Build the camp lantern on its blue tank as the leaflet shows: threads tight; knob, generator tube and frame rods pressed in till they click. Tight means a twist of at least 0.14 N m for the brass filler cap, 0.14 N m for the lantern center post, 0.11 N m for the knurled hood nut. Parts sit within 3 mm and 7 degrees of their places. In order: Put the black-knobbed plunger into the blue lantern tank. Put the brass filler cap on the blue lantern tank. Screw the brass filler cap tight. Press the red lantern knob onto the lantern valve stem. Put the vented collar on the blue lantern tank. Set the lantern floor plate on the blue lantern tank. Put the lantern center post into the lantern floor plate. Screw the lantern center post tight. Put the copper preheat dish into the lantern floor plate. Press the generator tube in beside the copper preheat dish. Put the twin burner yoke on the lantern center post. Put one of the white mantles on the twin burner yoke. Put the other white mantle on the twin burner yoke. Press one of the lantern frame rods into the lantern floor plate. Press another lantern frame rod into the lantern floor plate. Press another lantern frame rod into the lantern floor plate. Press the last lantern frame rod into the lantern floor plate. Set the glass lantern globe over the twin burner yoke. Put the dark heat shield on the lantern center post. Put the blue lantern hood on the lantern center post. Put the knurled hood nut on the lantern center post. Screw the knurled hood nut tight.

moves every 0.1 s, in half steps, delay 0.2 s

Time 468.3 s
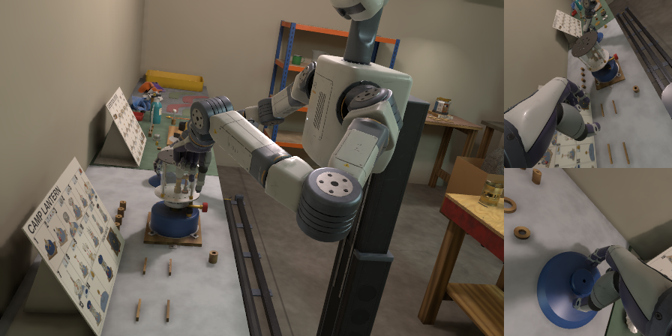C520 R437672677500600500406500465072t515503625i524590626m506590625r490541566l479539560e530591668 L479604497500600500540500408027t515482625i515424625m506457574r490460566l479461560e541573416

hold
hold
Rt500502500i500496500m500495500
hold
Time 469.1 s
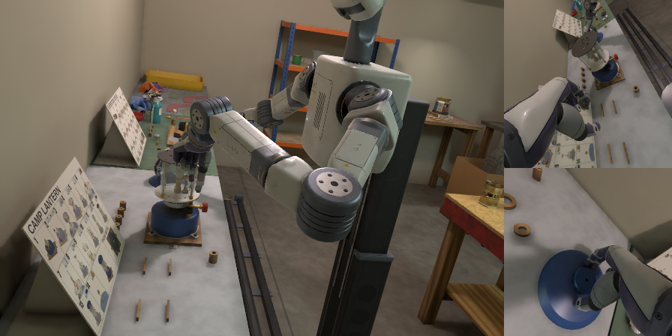C520 R437673677500600500406500465065t515505625i524586626m506585625r490541566l479539560e530592667 L479604497500600500540500408027t515482625i515424625m506457574r490460566l479461560e541573416

Rt500502500i500496500m500495500
Rt500503500i500495500m500495500
Ri500495500m500495500
Rt500503500i500495500m500495500
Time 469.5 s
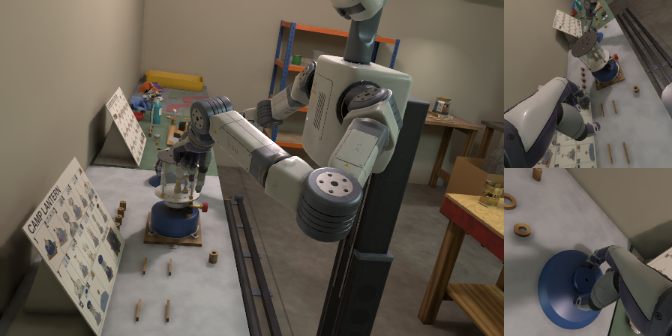C520 R437673677500600500406500465057t515507625i523580626m506579625r490541566l479539560e530592667 L479604497500600500540500408027t515482625i515424625m506457574r490460566l479461560e541573416

Rt500503500i500495500m500500499
Rt500504500i500495500m500501500
Ri500498500m500502500
Rt500502499i500498499m500498500
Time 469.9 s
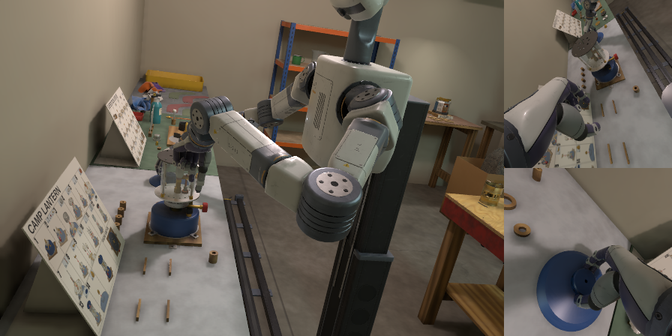C520 R437673677500600500406500465051t515511625i524575626m506577625r490541566l479539560e530592667 L479604497500600500540500408027t515482625i515424625m506457574r490460566l479461560e541573416

Rt500508499i500495499m500495499r500500498l500500498
Rt501515498i499491498m500492498r500500497l501500497
R500496500t501517498i499490498m500492498
R501476498t501518498i499489498m500491498r500500497l501501497
R500450494500498500500t501518498i499489498r500500497e515462530
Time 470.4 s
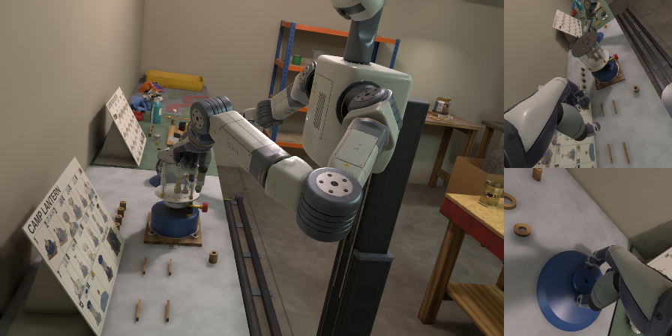C520 R437673677500600500406500465047t515512624i524574625m506575625r490540563l479539557e530592667 L479604497500600500540500408027t515482625i515424625m506457574r490460566l479461560e541573416

R504422474499496502500l500500498
R510404451499492502500r500500497l500500498
R517398432500488500500
R518398422498488499500r500501497l500501498
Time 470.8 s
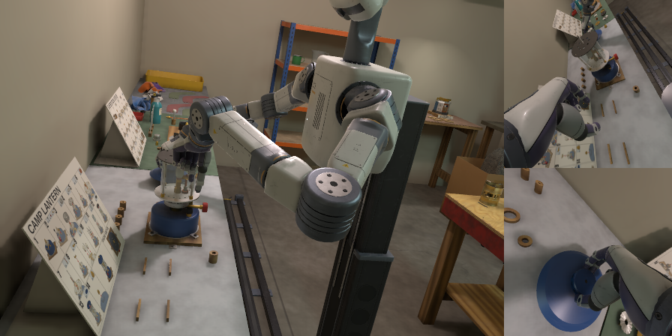C520 R438659672500600500407500462047t515512624i524573625m507574625r490540560l479540554e535581675 L479604497500600500540500408027t515482625i515424625m506457574r490460566l479461560e541573416

R519400418499488497500
R517398419498486499500
R517398419498486499500t502519498r499501498l500501499
R518398420498486499500
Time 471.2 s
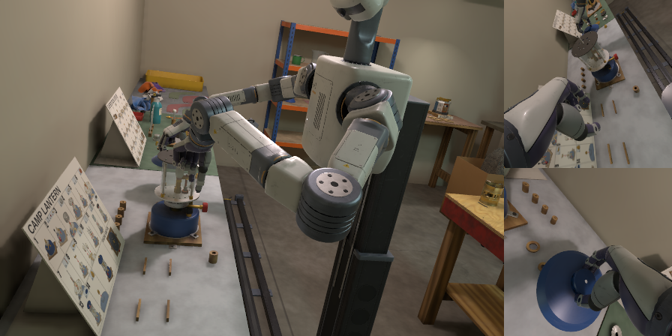C520 R442638655500600501411500454047t515512624i524573625m507574625r490541558l479540552e539565682 L479604497500600500540500408027t515482625i515424625m506457574r490460566l479461560e541573416

R517398419500486500500
R516400421500488500500
R515400423498488499500
R517398419498486499500
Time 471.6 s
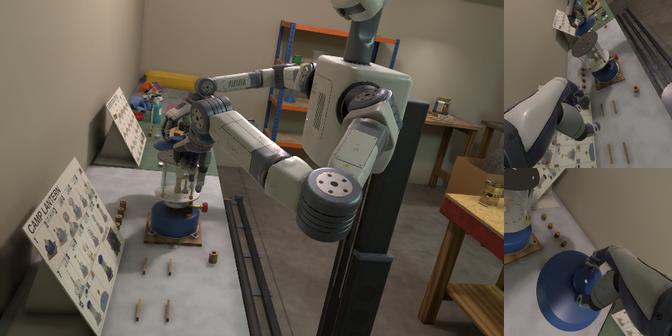C520 R446618639500600501416500446047t515512624i524574625m507574625r490542556l478541552e539555684 L479604497500600500540500408027t515482625i515424625m506457574r490460566l479461560e541573416

R518404413498486499500
R520414408498486499500
R522428398500486500500
R525446388501486498500e430562462
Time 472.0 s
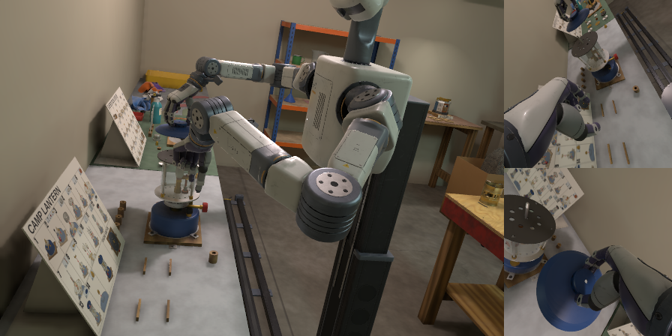C520 R450598621500600500421500438047t515512624i524574625m507574625r490542556l478541552e535559682 L479604497500600500540500408027t515482625i515424625m506457574r490460566l479461560e541573416

R525466380501486498500e421558452
R527482376500486500500
R527496376498486499500
R526508384498486499500
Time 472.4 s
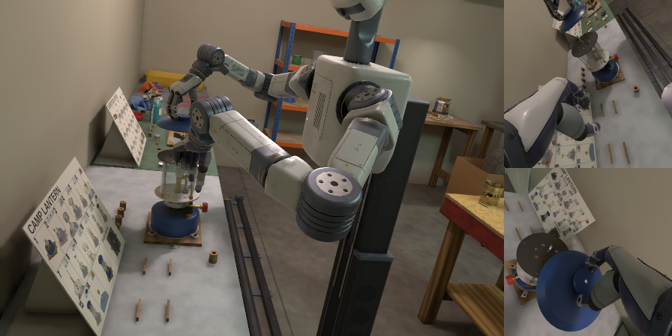C520 R455590597500600501428500431047t515512624i524574625m507574625r490542556l478541552e520572673 L479604497500600500540500408027t515482625i515424625m506457574r490460566l479461560e541573416

R520534408500490500500
R513558441500494500500
R508562471
R505552491
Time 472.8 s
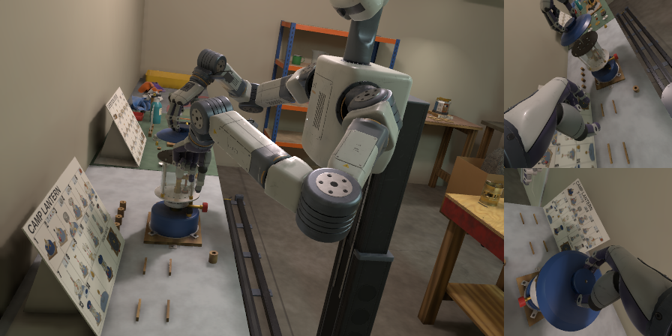C520 R459597577500600501433501426047t515512624i524574625m507574625r490542556l478541552e510581662 L479604497500600500540500408027t515482625i515424625m506457574r490460566l479461560e541573416

R502526501
hold
R500500500
hold
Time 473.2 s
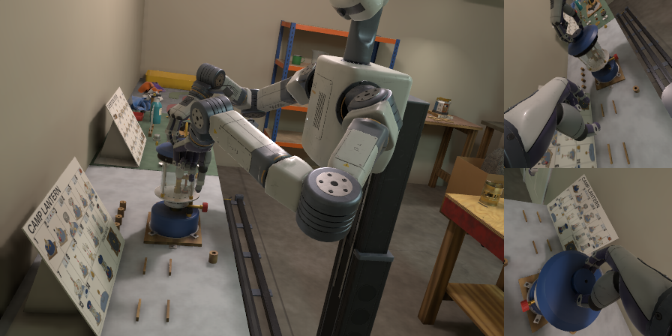C520 R459604576500600500433500425047t515512624i524574625m507574625r490542556l478541552e512584662 L479604497500600500540500408027t515482625i515424625m506457574r490460566l479461560e541573416

hold
R498500499502500501500
R495502496503500503500
hold
R499502497
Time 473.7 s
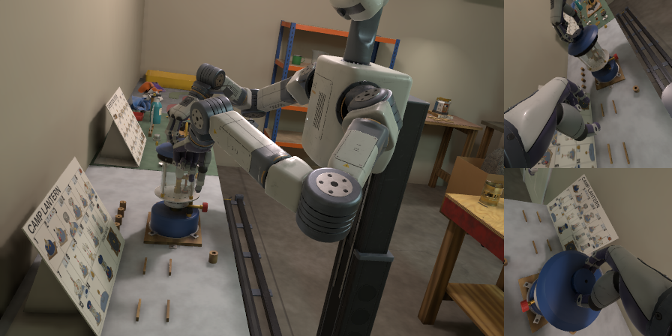C520 R459604576500600501433501425047t515512624i524574625m507574625r490542556l478541552e512584662 L479604497500600500540500408027t515482625i515424625m506457574r490460566l479461560e541573416

R500504500
R502510501
R501512503
R500514500
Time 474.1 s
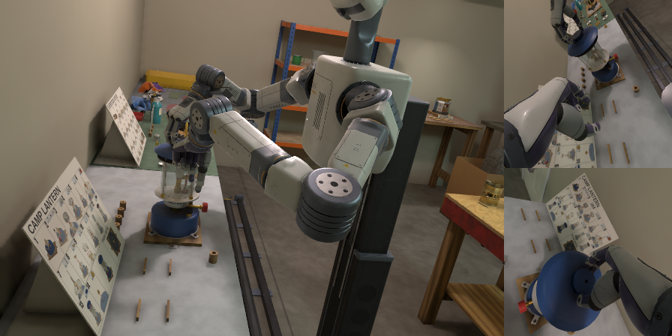C520 R459605576499600502434500425047t515512624i524574625m507574625r490542556l478541552e512585662 L479604497500600500540500408027t515482625i515424625m506457574r490460566l479461560e541573416

R498512499
R501512498
hold
hold
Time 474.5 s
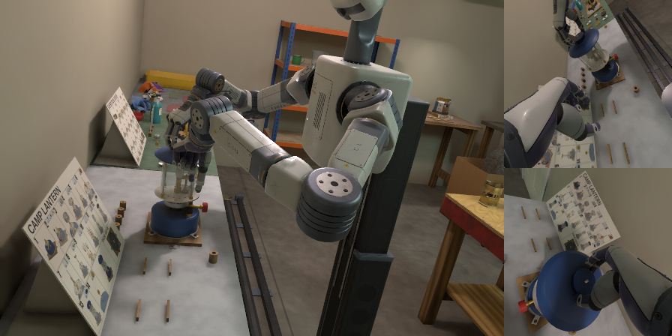C520 R459608576499600501433500425047t515512624i524573625m507574625r490542556l478541552e513586662 L479604497500600500540500408027t515482625i515424625m506457574r490460566l479461560e541573416

hold
R500502500t502514499i499492499m500494499r500501500l500500499
Rt501505500i500497500m500498500l500500499
Rt500499500i500501500m500501500r500499500l500500501
Rt500497500i500503500m500503500r500499500l500500501
Rt500495500i500505500m500505500
Rt500492500i500513500m500513500r500499502l501499503
Rt500497500i499510500m500514500r500499506l500499503
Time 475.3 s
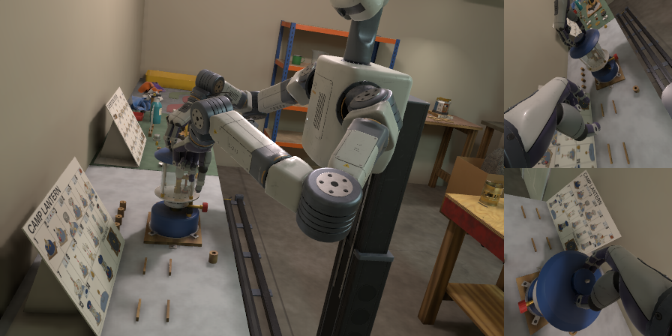C520 R459609576499600501433500425053t515509625i524577625m507576625r490541556l478541552e513586662 L479604497500600500540500408027t515482625i515424625m506457574r490460566l479461560e541573416

Rt500501500m500509500l501498505
Rm500501500l500500503
Rm500498500r500500502l500500503
Rr500500502l500500502
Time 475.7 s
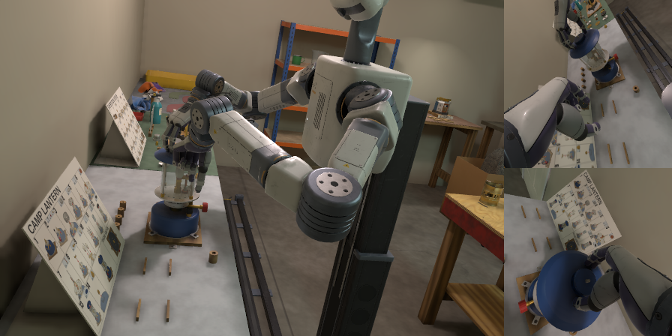C520 R459609576499600502434500425066t516507625i523587625m507588625r490540562l478540557e513586662 L479604497500600500540500408027t515482625i515424625m506457574r490460566l479461560e541573416

Rm500499500r500500502
Rr500500502l501500501
R500496500r500500502l501500501
R500476500
R500454500
R500444500
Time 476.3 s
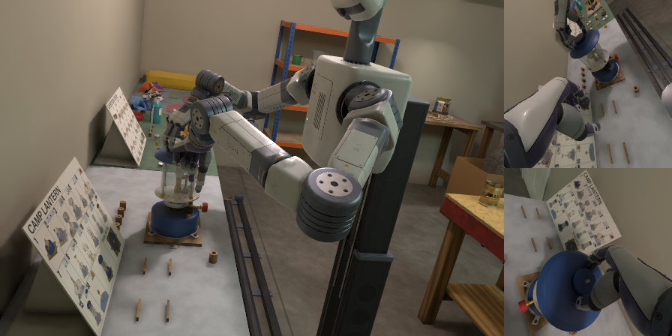C520 R459608576499600502434500425065t516507625i523587625m507587625r490540565l479540559e513585662 L479604497500600500540500408027t515482625i515424625m506457574r490460566l479461560e541573416

R500452500
R500472500
hold
hold
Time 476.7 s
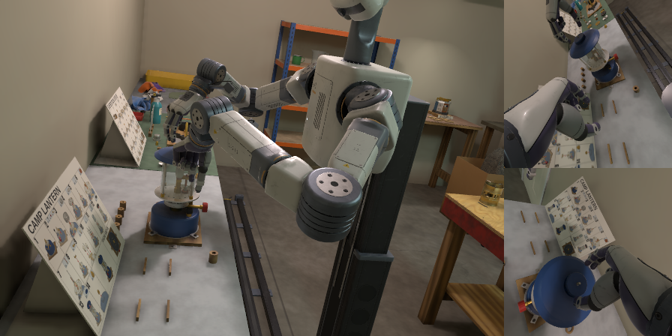C520 R459598576499600501433500425065t516507625i523587625m507587625r490540566l479540559e509582661 L479604497500600500540500408027t515482625i515424625m506457574r490460566l479461560e541573416

R500500500
B500499500
B500492500
B500479500
B500463499
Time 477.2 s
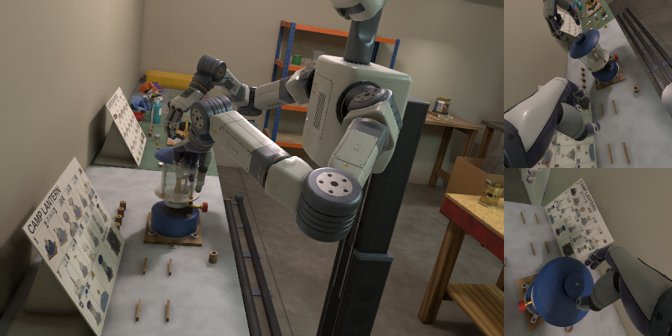C520 R459597576499600502433500425065t516507625i523587625m507587625r490540566l479540559e509582662 L479604497500600500540500408027t515482625i515424625m506457574r490460566l479461560e541573417

L498498512498500499500 B500450499
B500442499
B500438499
B500440499
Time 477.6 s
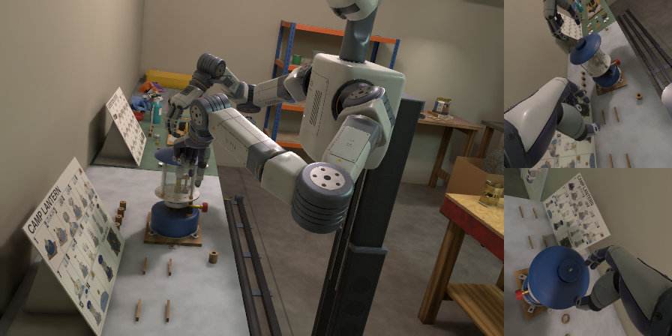C520 R457597592499600502433501425065t516507625i523587625m507587625r490540566l479540559e506582680 L477604513500600501539501408027t515482625i515424625m506457574r490460566l479461560e538573436

B500446499
B500456499
B500469499
B500485500
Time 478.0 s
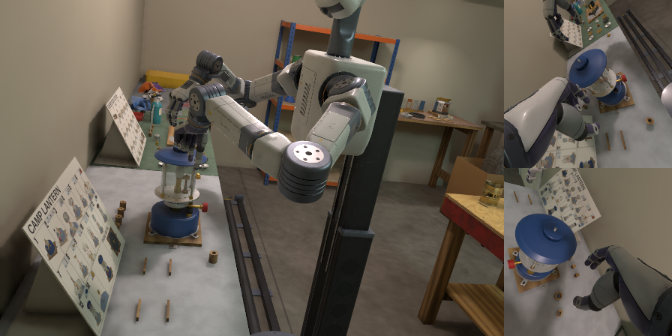C520 R453597617499600501433500426065t516507625i523587625m507587625r490540566l479540559e504582703 L473604538500600500539500408027t515482625i515424625m506457574r490460566l479461560e534573459

hold
hold
hold
hold
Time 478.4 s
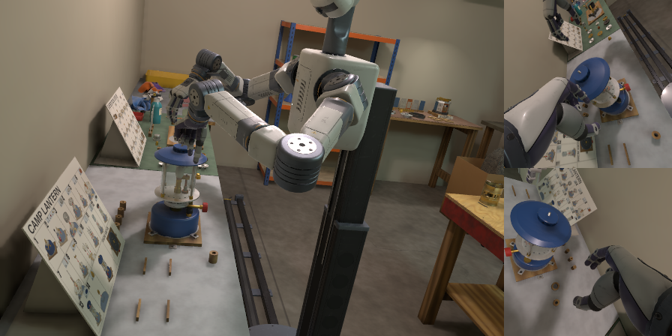C520 R452598623499600501433500426065t516507625i523587625m507587625r490540566l479540559e503582707 L472604544500600500539500408027t515482625i515424625m506457574r490460566l479461560e534573462

hold
hold
hold
hold
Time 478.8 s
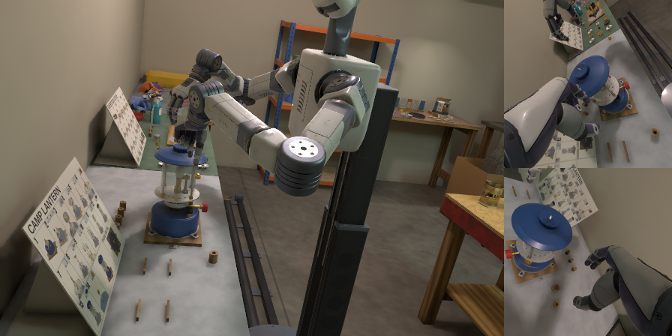C520 R452597623499600501433500426065t516507625i523587625m507587625r490540566l479540559e503582707 L472604543500600500539500408027t515482625i515424625m506457574r490460566l479461560e534573462

R504514512500488500500t499502500i500498500m500498500 L515510482
R507532536500476500500t499511500i500488500m500488500 L532518468
R511552563500462500500 L553530450
R514564577498450499500t500505500i500499500m500497500 L568536436
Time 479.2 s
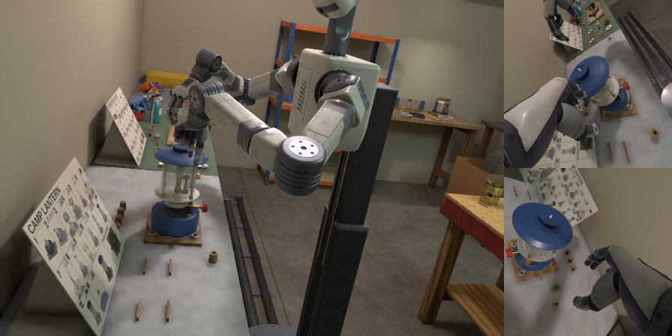C520 R452600624499600502437501422063t515508625i523585625m507586625r490540566l479540559e507581711 L474605541500600500539500408027t515482625i515424625m506457574r490460566l479461560e538572460

R516574584498442499500t501504500i500498500m500498500 L579544423
R516576585500440500500i500498500m500498500 L580546419
R513578587500440500500 L574546424
R513578587500440500500t500510498i500493499m499494499r500500497l500500498 L565540431
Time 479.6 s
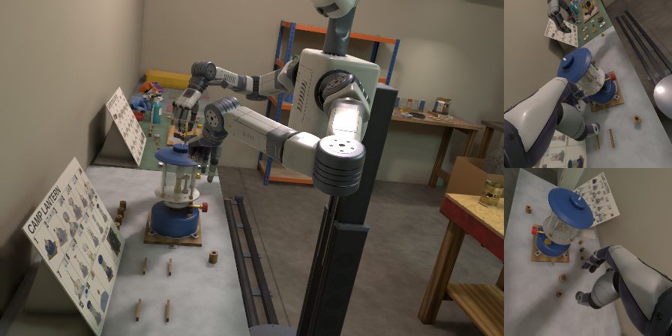C520 R456613640499600501469500405046t515517625i523578626m507578625r490540566l479540559e520576720 L488613527500600500539500408027t515482625i515424625m506457574r490460566l479461560e561562452

R514580589500440500500t500504499i500498500m500499500r500499500l500499500 L551532448
R514580589500440500500t500499500i500501500r500500501 L535522463
R513580589503438499500l500500501 L516512482500498500500
R513580587503438499500i500501500 L504504493
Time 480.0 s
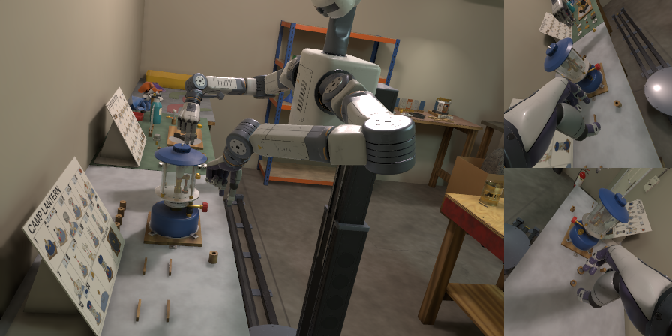C520 R459629658499600499511500401034t515524624i523572625m506573625r490540565l479539559e523577721 L500620515500600500539500408027t515482625i515424625m506457574r490460566l479461560e575549451

R513578587503438499500
R515578587502440501500
R515580587502438501500
R515578587502438501500
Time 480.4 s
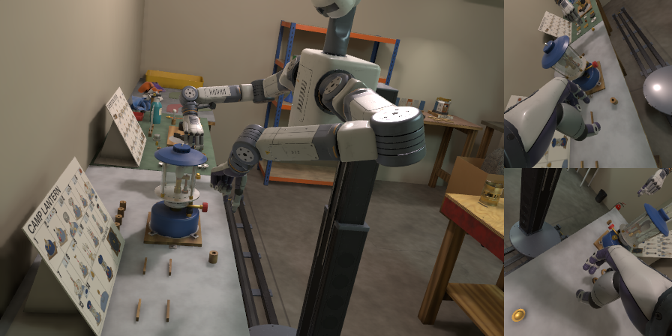C520 R462646676499600499552500414040t515519624i523574625m507574625r490540566l478539559e521582718 L502621513500600500540500408027t515482625i515424625m506457574r490460566l479461560e576548451

R513576582503442499500
R511570573503448499500
R508560547504464501500
R502550524504480501500
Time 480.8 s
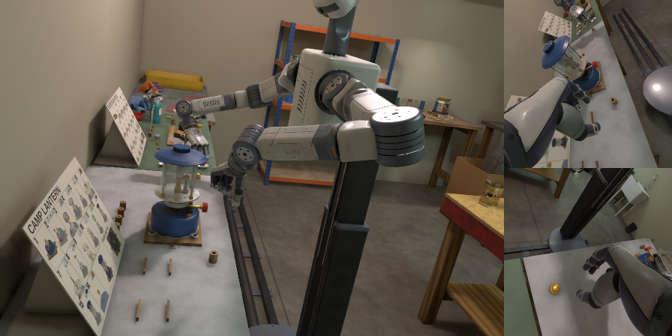C520 R465662694500600498582499443040t515519624i523574625m507574625r490540566l478539559e516587713 L502621513500600500540500408027t515482625i515424625m506457574r490460566l479461560e576548451

R500528506
R497510501
hold
hold
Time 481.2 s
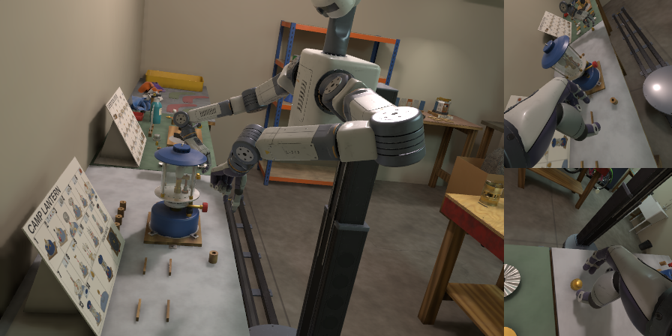C520 R466670699500600499589500454040t515519624i523574625m507574625r490540566l478539559e514590710 L502621513500600500540500408027t515482625i515424625m506457574r490460566l479461560e576548451

R497516501
R497532501
R497538501
R497532501
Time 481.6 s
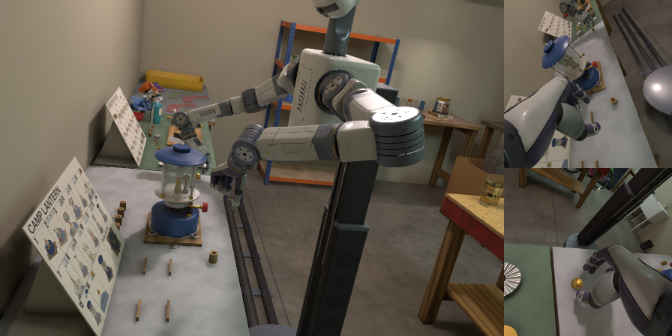C520 R465672699500600500589500454040t515519624i523574625m507574625r490540566l478539559e513591709 L502621513500600500540500408027t515482625i515424625m506457574r490460566l479461560e576548451

R500518500
hold
hold
R499500502
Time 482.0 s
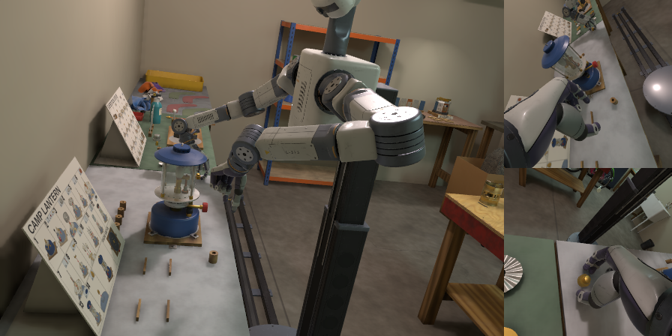C520 R465678699500600500589500454040t515519624i523574625m507574625r490540566l478539559e512593706 L502621513500600500540500408027t515482625i515424625m506457574r490460566l479461560e576548451

hold
hold
Rt500505500i500495500m500495500
hold
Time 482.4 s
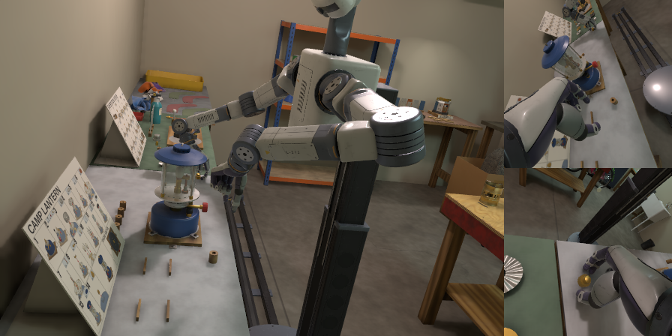C520 R465678699500600500589500454040t515519624i523574625m507574625r490540566l478539559e512593706 L502621513500600500540500408027t515482625i515424625m506457574r490460566l479461560e576548451

Rt500505500i500495500
Rt500504500i500495500m500495500
Rt500504500i500495500
Rt499504500i500495500m500495500
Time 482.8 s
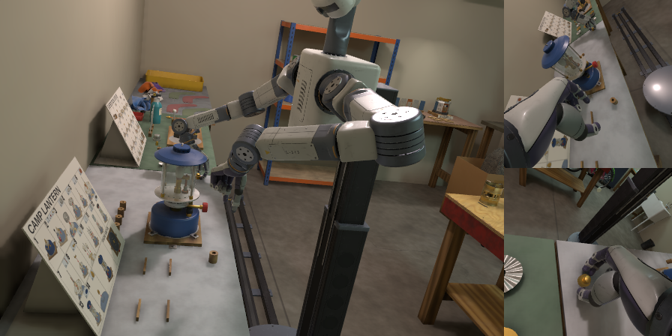C520 R465678699500600500589500454030t516524624i523569625m507569625r490540566l478539559e512593706 L502621513500600500540500408027t515482625i515424625m506457574r490460566l479461560e576548451

Rt499504500i500495500m500495500
Rt500504500i500495500m500495500
Rt500500499i500499500m500498500
Rt501507498i500497499m500498499r500500499
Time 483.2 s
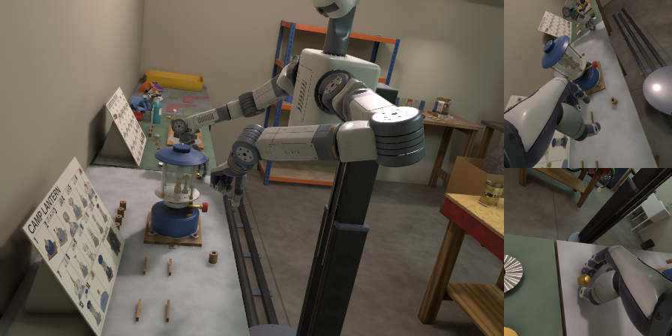C520 R465678699500600500589500454021t515528625i524563626m507564625r490540566l478539559e512593706 L502621513500600500540500408027t515482625i515424625m506457574r490460566l479461560e576548451

Rt501514496i499495498m499496498r500500497l501500498 L500500500
Rt502519495i499492497m499493497
R501496498t502517495r500500497l501501497
R501476496i499491497m500492497r500500497
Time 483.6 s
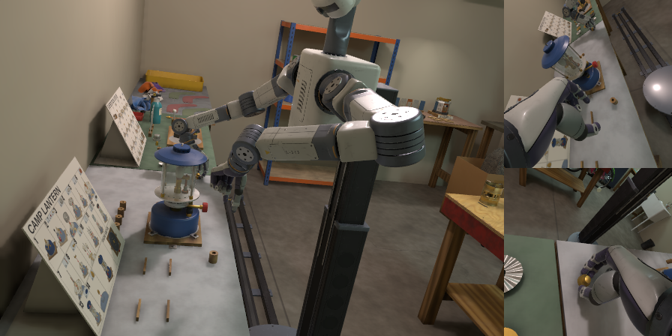C520 R465678699500600500589500454018t515530624i524563625m506563625r490540564l479539558e512593706 L502621513500600500540500408027t515482625i515424625m506457574r490460566l479461560e576548451

R503452491i498490497l501500498
R511434461500498500500t501515495r500500497l500500498
R520428427500494500500l500500498
R525428401500492500500e516478522
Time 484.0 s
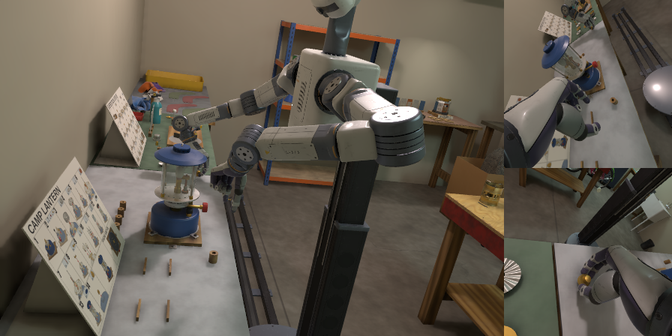C520 R465671698499600500589501454017t516531624i524563625m506562625r490540561l479540555e515590711 L502621513500600500540500408027t515482625i515424625m506457574r490460566l479461560e576548451

R527432395499490497500r500501497l500501498e504484512
R529434389499490497500
R528436391498492499500
R526436391498492499500t500516495r500501498l500501498
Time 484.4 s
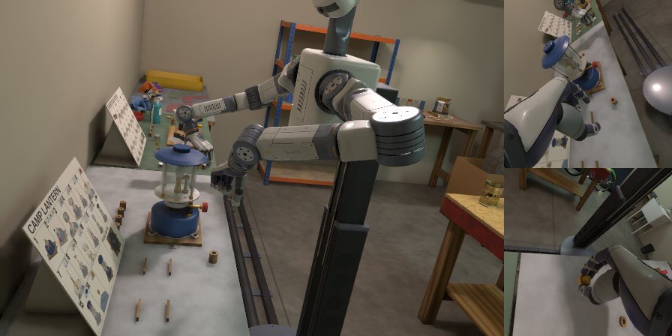C520 R471657678499600500591501460017t516530624i524563625m506562625r490541558l479541553e517587714 L502621513500600500540500408027t515482625i515424625m506457574r490460566l479461560e576548451

R526434391498492499500e469504479
R522434389499490497500e456498475
R516434389500490500500r499502499e443492468
R508432387500490500500e432492456
